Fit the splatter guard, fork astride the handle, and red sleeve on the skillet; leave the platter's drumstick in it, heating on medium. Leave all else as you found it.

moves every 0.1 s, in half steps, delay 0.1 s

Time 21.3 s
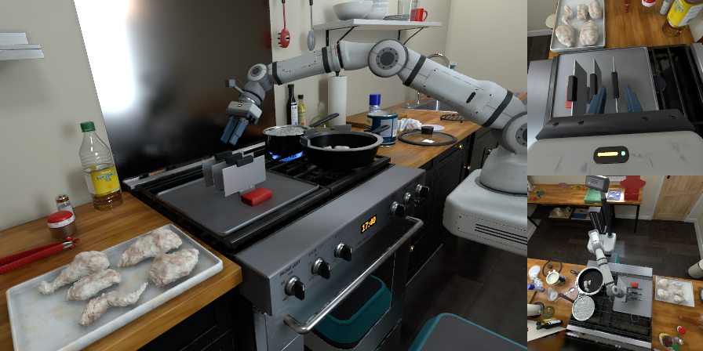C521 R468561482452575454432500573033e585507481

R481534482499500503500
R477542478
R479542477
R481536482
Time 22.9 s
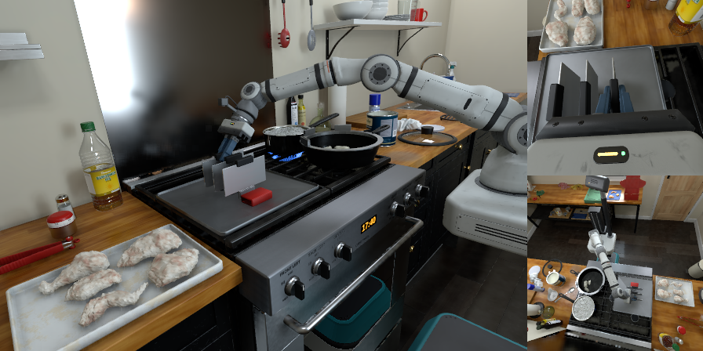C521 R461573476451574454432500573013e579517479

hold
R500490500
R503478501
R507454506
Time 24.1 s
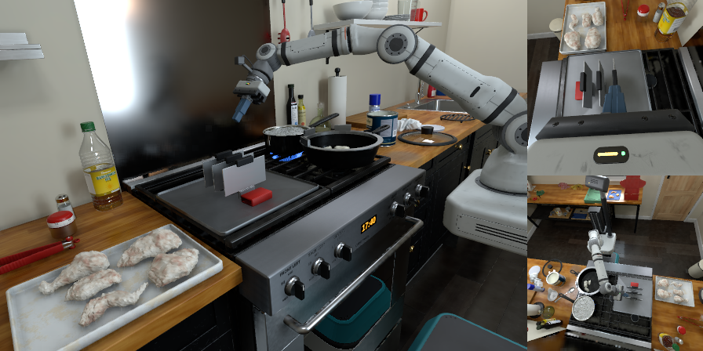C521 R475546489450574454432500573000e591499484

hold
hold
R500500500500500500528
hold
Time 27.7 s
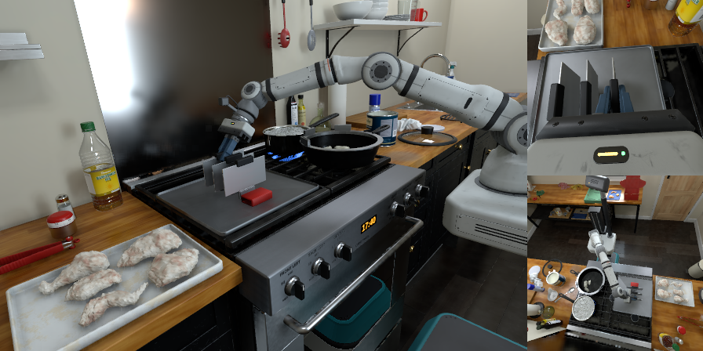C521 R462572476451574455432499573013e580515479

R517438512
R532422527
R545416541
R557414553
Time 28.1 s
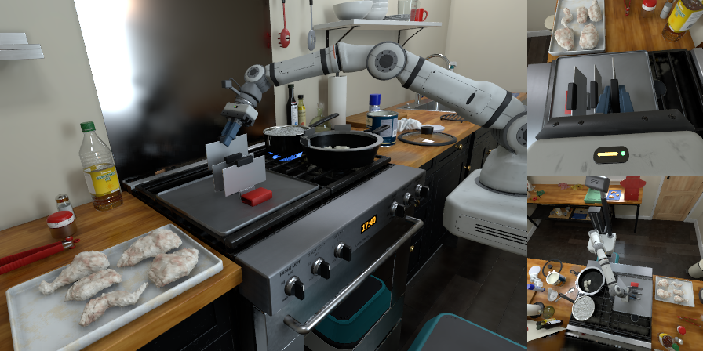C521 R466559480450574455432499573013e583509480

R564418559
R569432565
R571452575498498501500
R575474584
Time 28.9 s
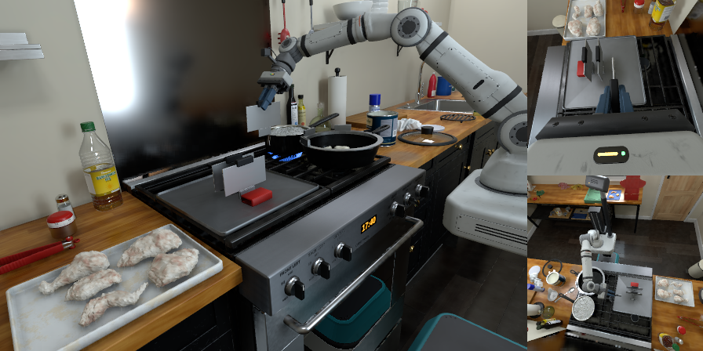C521 R496541512450573453431499572013e604489492

R580500594498498501500
R580500594496498502500
R580500594
R580500594498500501500
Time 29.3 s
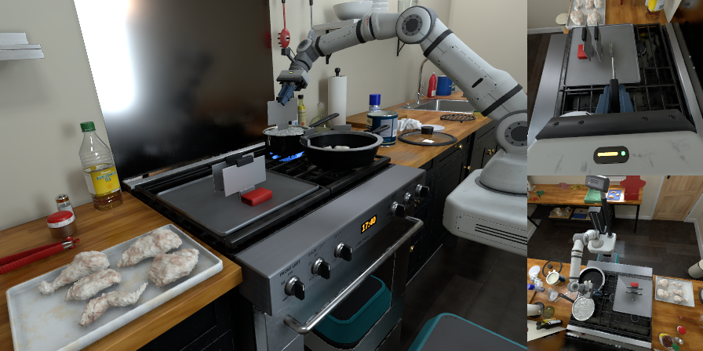C521 R513541533449571451430500571013e612487501

R579500592498498501500
R576502586498498501500
R571508580
R559512563498500501500
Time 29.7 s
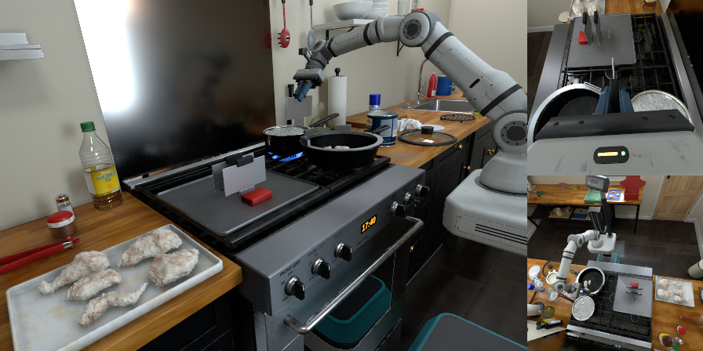C521 R530542552449570449429500571013e619489511

R547516547
R531514530
R519508518
R508504507
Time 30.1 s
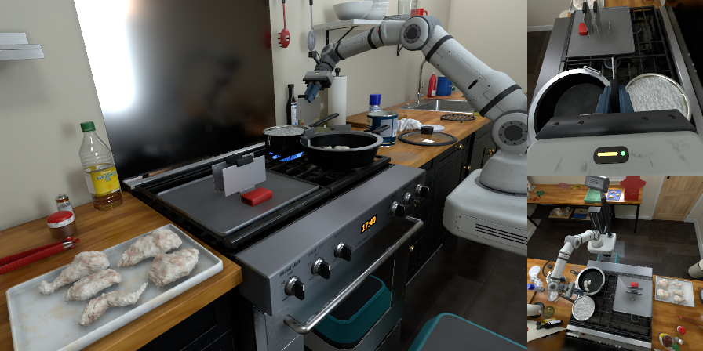C521 R539545561449569449429500571013e623492517

hold
hold
hold
hold
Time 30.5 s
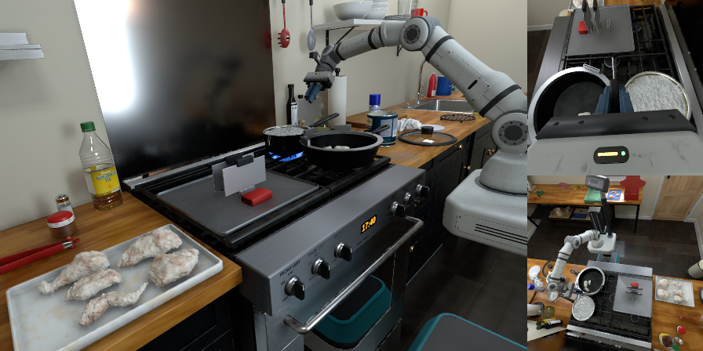C521 R539545562449569449429500571013e623492517

hold
R500502496
R500504489
R498508486
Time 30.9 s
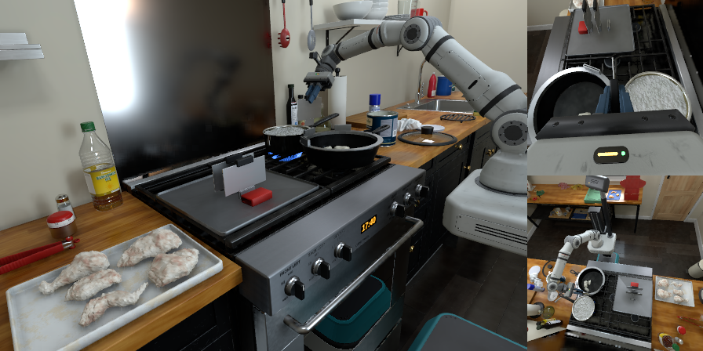C521 R539546561449569449429500571013e623492517

R499510487
R500508491
R500504496
R502502499
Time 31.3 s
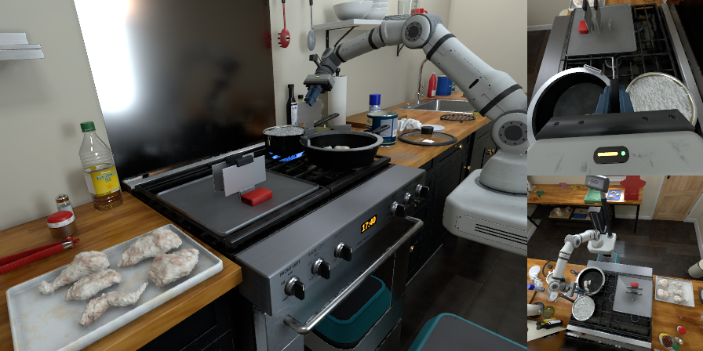C521 R539548559449569449429500571013e623491516

R503502501
R503504503
hold
R501504502
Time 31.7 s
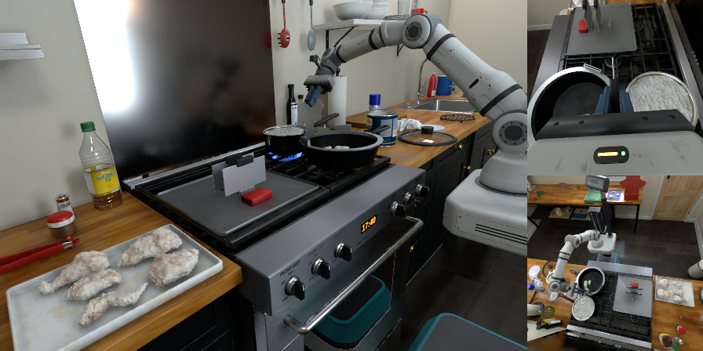C521 R539548559449569449429500571013e623491516

R500504500
hold
R502500499
hold
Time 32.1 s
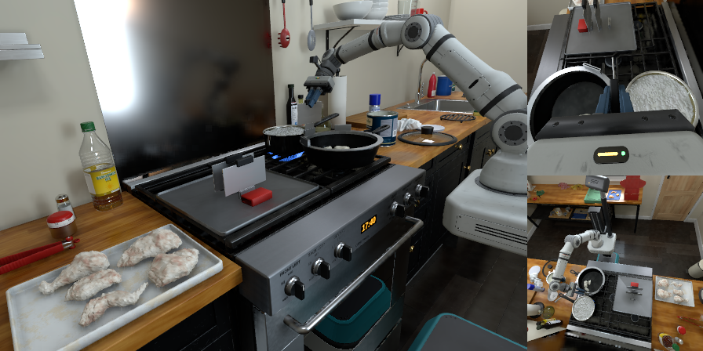C521 R539549559449569449429500571013e623491516

hold
R499502498501500497500
R498508496503500497500
R496512495505500496500
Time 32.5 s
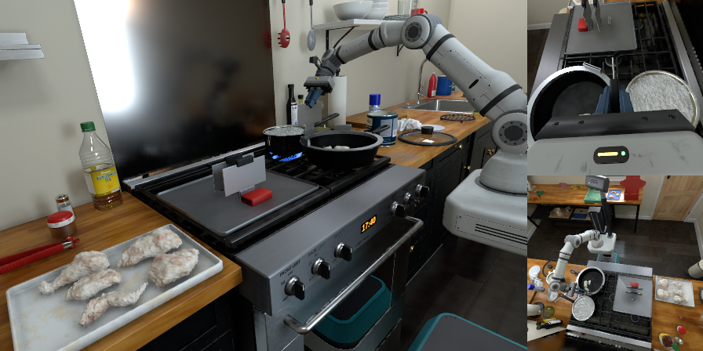C521 R539550559450570449429501571013e623491516

R496514495506500495500
R496516495506500495500
R496514495505500496500
R499510498
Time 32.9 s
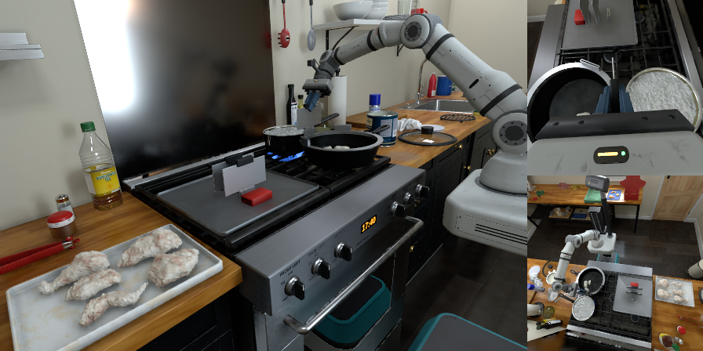C521 R538553558452574452429500571013e622491515

hold
R503502501
hold
hold
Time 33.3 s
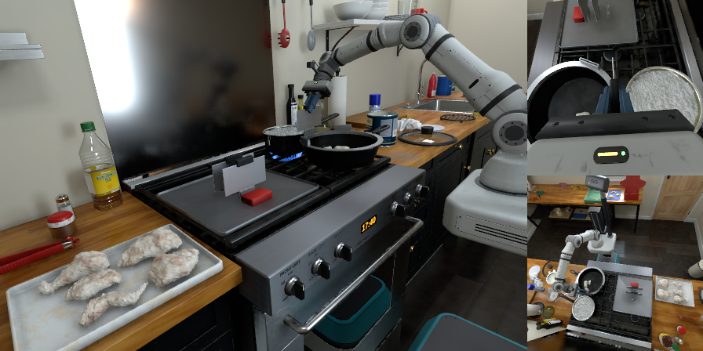C521 R538555558453574452429500571013e622491515

hold
R499498498500500500520
hold
hold
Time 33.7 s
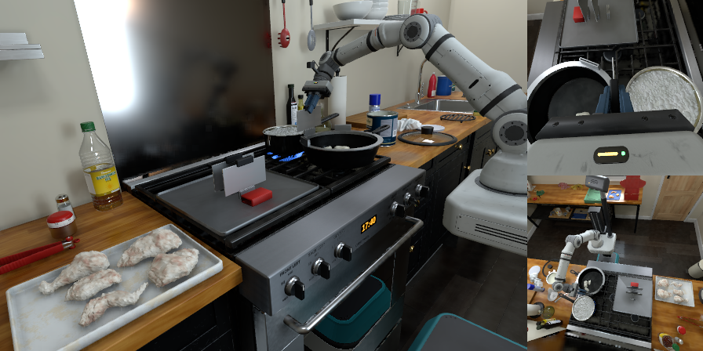C521 R538554558453574452429500571015e622491515

hold
hold
hold
R503492501
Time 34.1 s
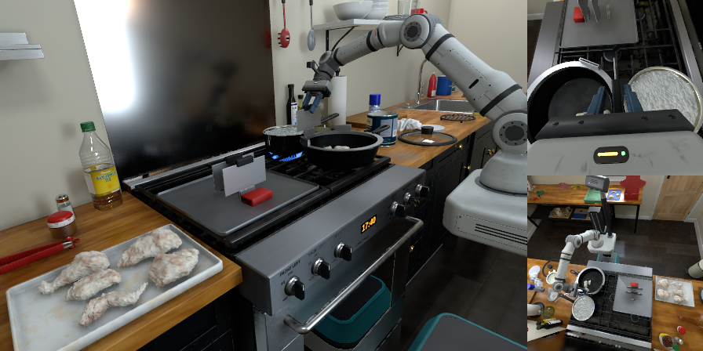C521 R538554558453574452429500571033e622491514

R503480503
R503460501
R500444496
R487444477
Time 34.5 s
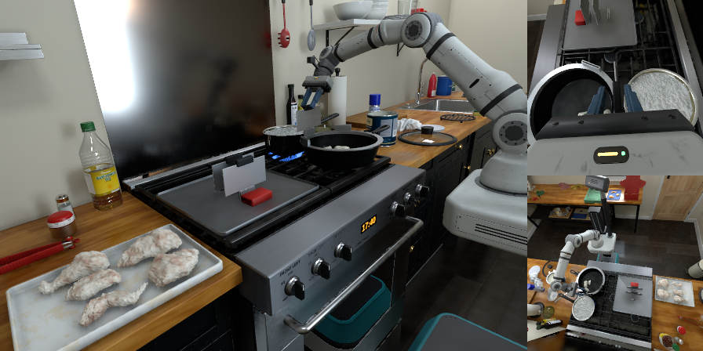C521 R538548558453574452429500571033e622490514

R469458450
R448478425
R436494406
R430502398500502500500
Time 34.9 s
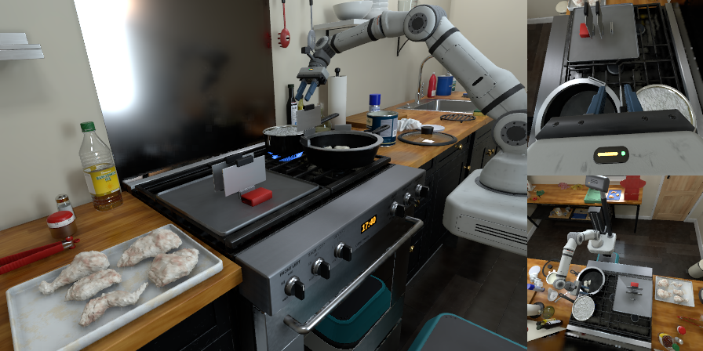C521 R531541546453574452429500571033e621486508

R428506394
R428504394
R427504397500502500500
R427504397
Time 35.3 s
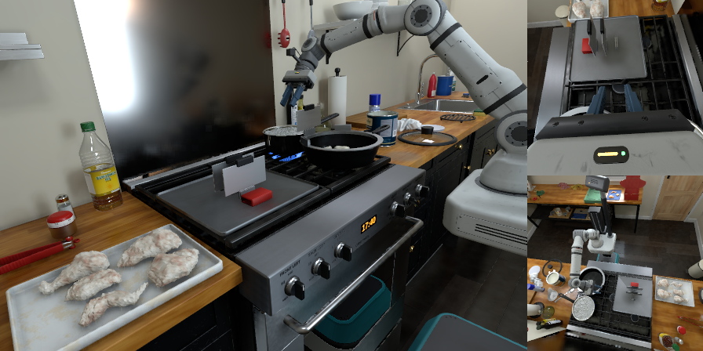C521 R515542524453575453430500571033e616482497

R429504396
R429504396
R429506396500502500500
R430508398
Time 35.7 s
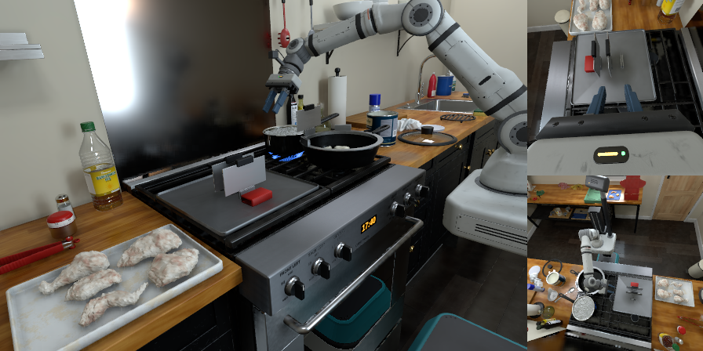C521 R500544502453575454431501572033e609482488

R432514403
R437526419499502503500
R444542435
R452552447
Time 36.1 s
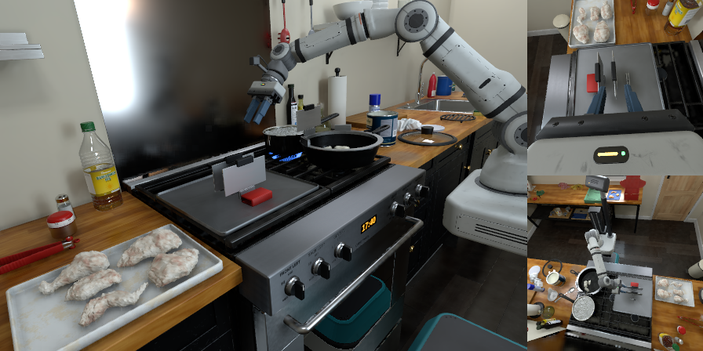C521 R486548483452575454431500573033e601486480

R457556458
R465550467
R477536478
R488520488500500500500
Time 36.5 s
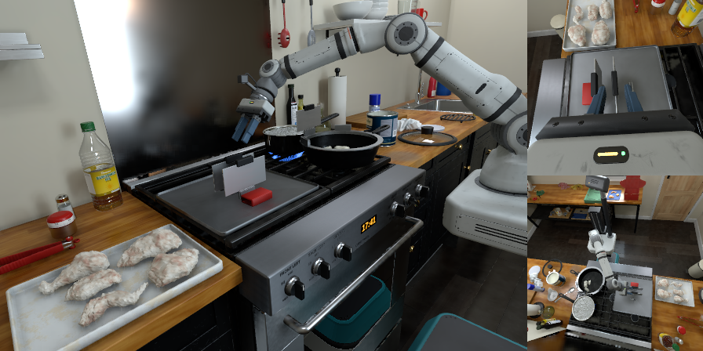C521 R477559474452575454432500573033e593493477

R496508495
hold
hold
hold
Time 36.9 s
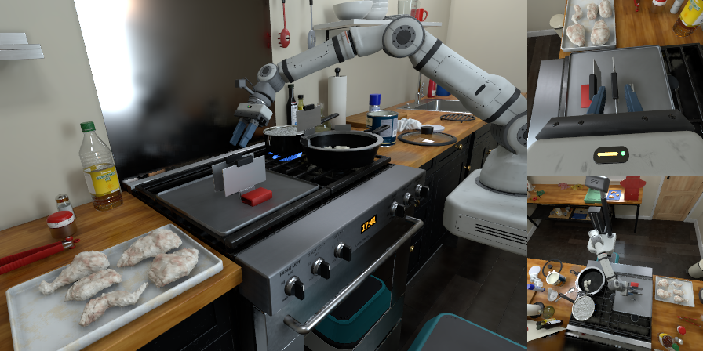C521 R476561473452575454432500573033e592495476

hold
R496508495500500500494
R491518489
R484534483501500502500
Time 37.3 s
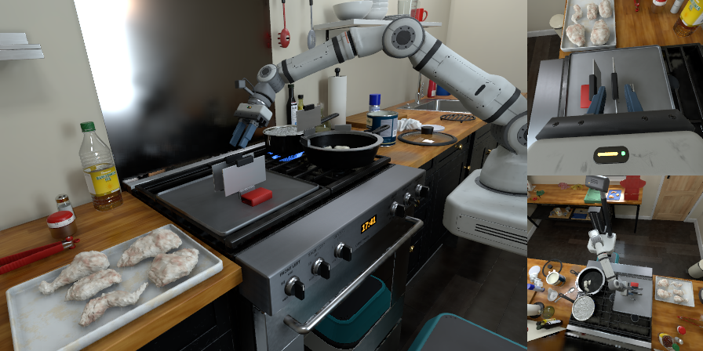C521 R476562472452575454432500573033e591496476

R479542479
R479544479
R481534482
R488524488
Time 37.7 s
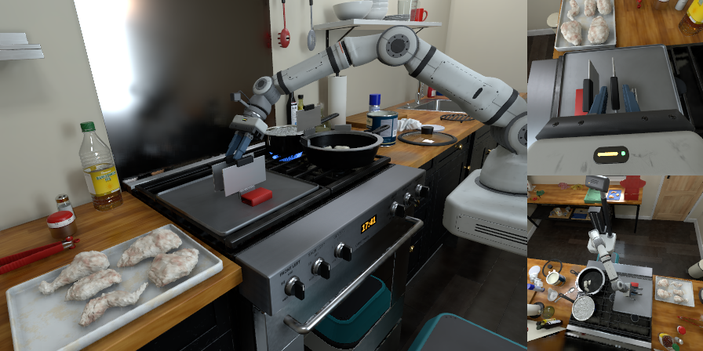C521 R471571468451574454431500573027e588500475

R495512494
R498506496
hold
hold
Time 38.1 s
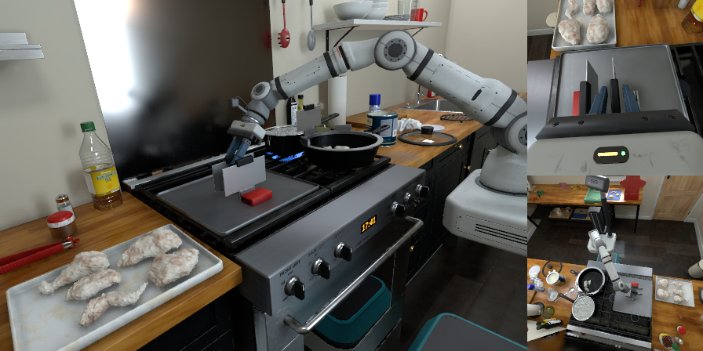C521 R470573467451574454432500573027e586503474

R500498500500500500473
hold
hold
hold
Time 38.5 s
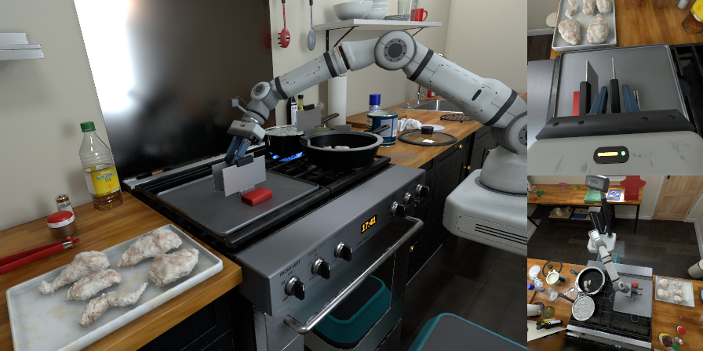C521 R470573467451574454432500573022e586503474

hold
hold
hold
hold
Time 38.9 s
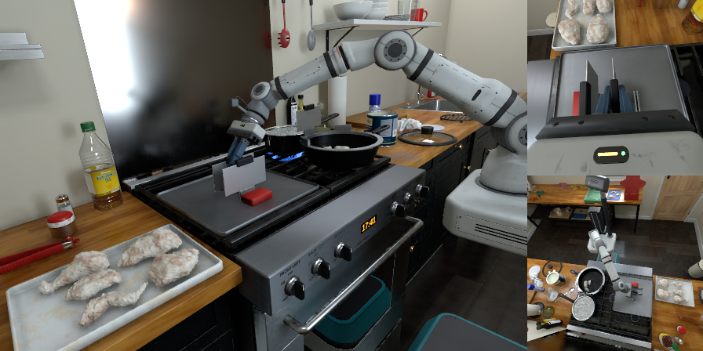C521 R470573467451574454432500573013e586503474

R501490502
R503476501
R510452507
R517434514
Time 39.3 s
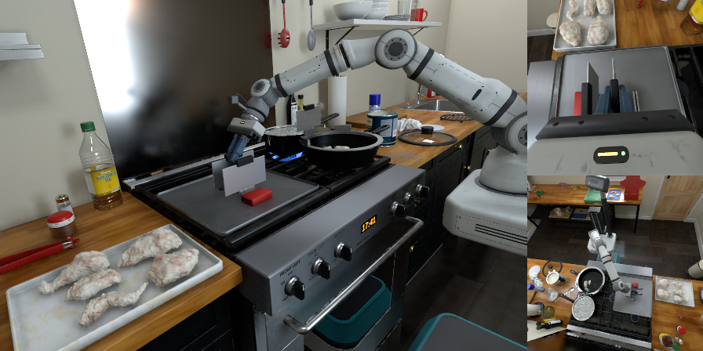C521 R470570467451574454432500573013e586502474

R534420531
R548414544
R560410556
R567416560500502500500
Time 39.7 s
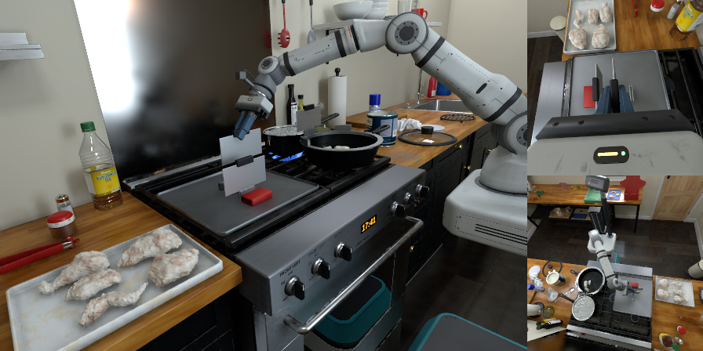C521 R478553474451574454432500573013e593493476

R574436567500510500500
R581456573500516500500
R588476579500522500500
R592492583499526503500
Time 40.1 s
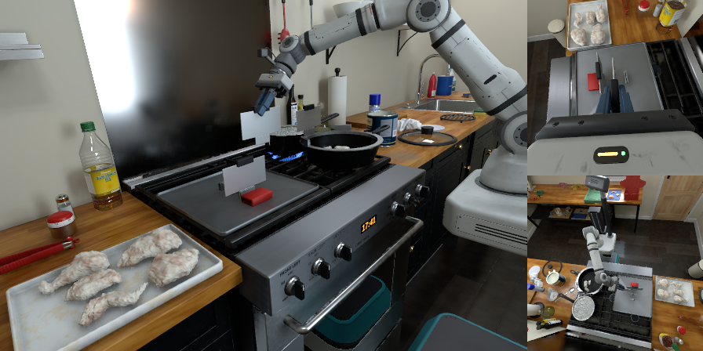C521 R495541489447574459438499579013e608480479

R596498586499528503500
R597498588500530500500
R596498586500530500500
R595500584500530500500
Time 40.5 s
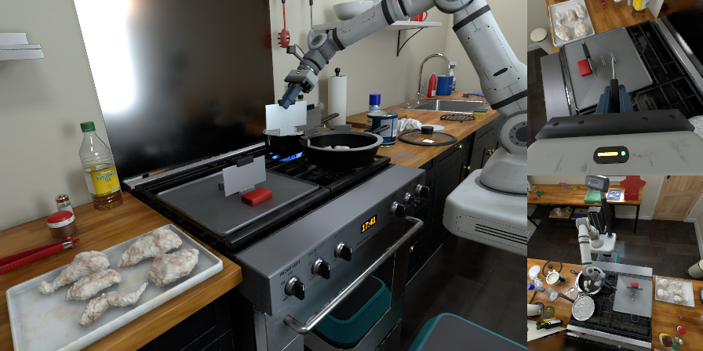C521 R515541508438573471456499590013e625470480

R596498586498530501500
R597498588498530501500
R595500589501530502500
R596500586501528502500
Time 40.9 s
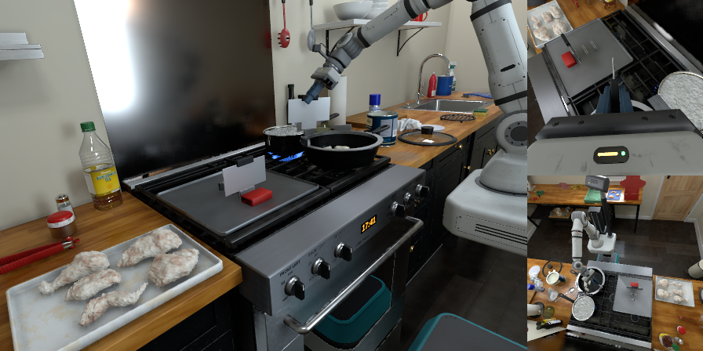C521 R536541526432572484477500597013e639464479

R596498586498528501500
R597498588498530501500
R598498590500530500500
R599498587500530500500
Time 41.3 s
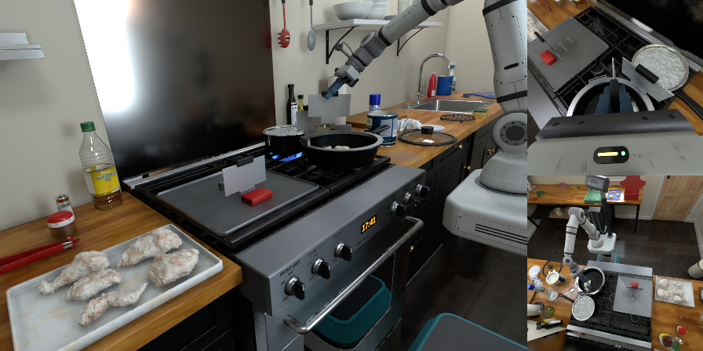C521 R556541545429571499499500600013e649462478

R599498587498530501500
R594500587499530503500
R576504580501526502500
R549508566500520500500
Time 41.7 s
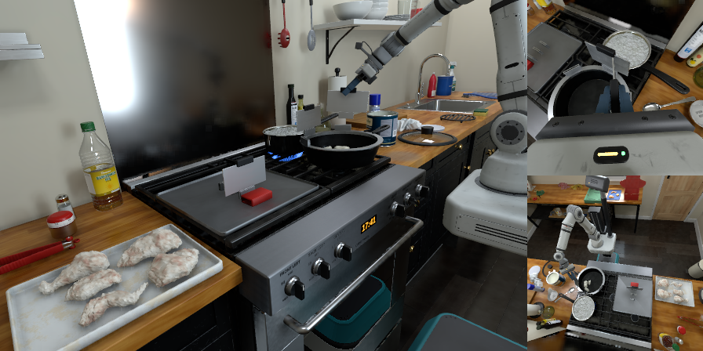C521 R577540563429570514520501598013e655461479

R512516547500512500500
R485520529500506500500
R474520516500504500500
R479512507
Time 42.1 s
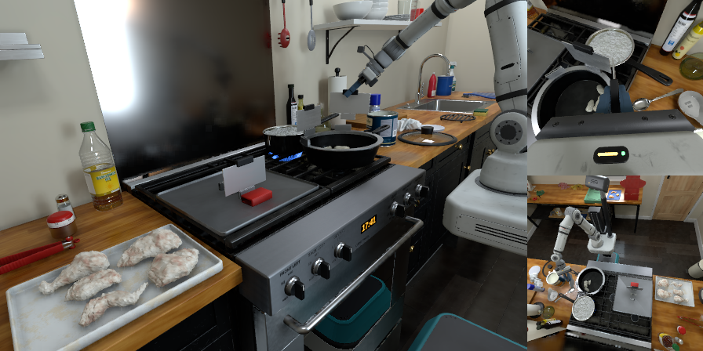C521 R578544572431570519528501596013e654462484

R488504503
hold
hold
hold
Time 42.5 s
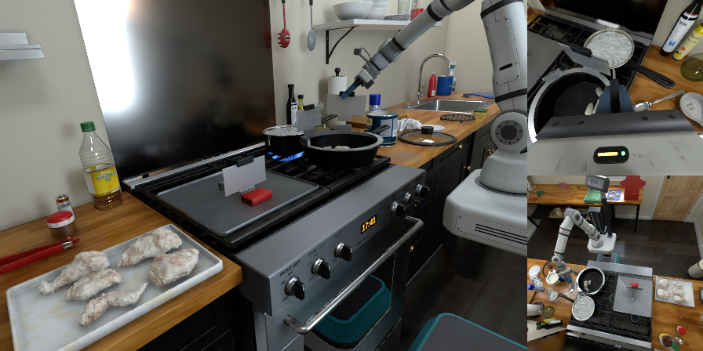C521 R576545573431570520529501596013e653463486

R498502496
R493506494
R490510493
R490510493
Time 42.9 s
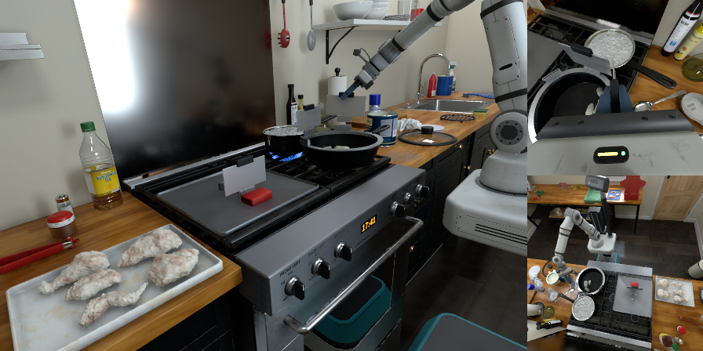C521 R575546572431570520529501596013e653463486

R493508494
R498506496
R501504497
R504504498
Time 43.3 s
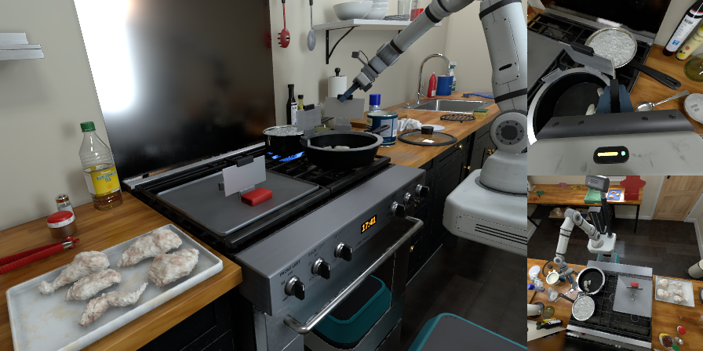C521 R574548571431570520529501596013e652463486

hold
R502504499
R502504499
R502504499
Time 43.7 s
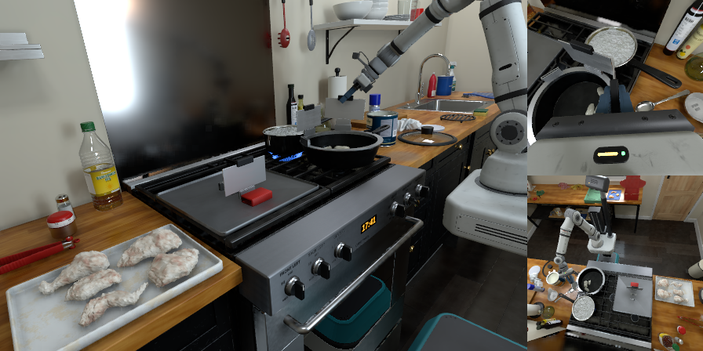C521 R574549571431570520529501596013e652463487

R502502499
hold
R500500500
hold
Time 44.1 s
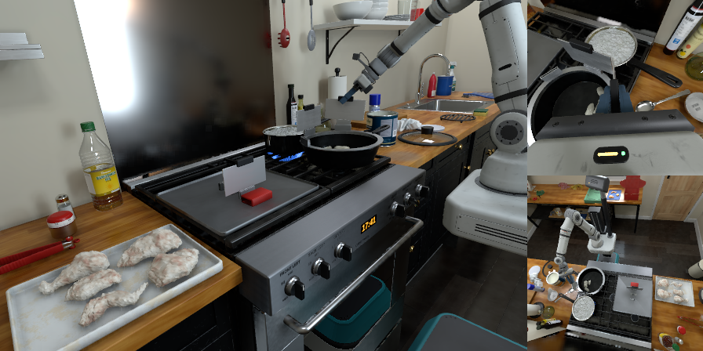C521 R575550571431569520529501596013e652463487

hold
R498502501499500498500
R496508502498500496500
R495512502499500492500
